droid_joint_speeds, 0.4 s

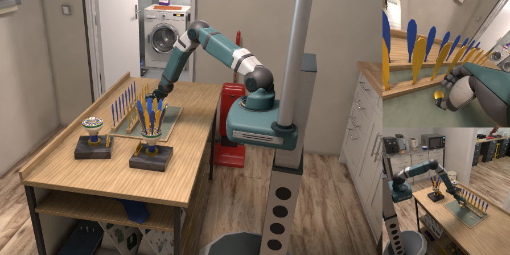R joints 26 60 92 -11 24, 650 -251 58, 18 19 -97, 71 -70 0, 36, tips 15 22 124, 24 72 126, 7 72 125. Torso joints 730. Base. Camera -47 1398 882, 23 -86 -45, -96 -27 3

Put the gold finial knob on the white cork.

[0.00, 0.14, -0.09, -0.05, 0.00, 0.63, 0.000, 0.000, 0.000, 0.000, 0.000, 0.000, 0.000, 0.000, 0.000, 0.000, 0.000, 0.000, 0.000]
